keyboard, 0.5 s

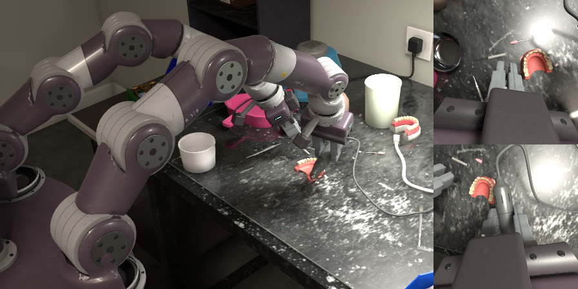R 171 735 1083, 7 94 32, 86 10 -50, 26. L 119 765 1208, 45 88 16, 6 14 -99, 8. Camera 835, -5 54 84, 100 9 0

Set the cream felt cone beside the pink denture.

R> x26 L> a47 f17 s27 i9 q17 l11 x8
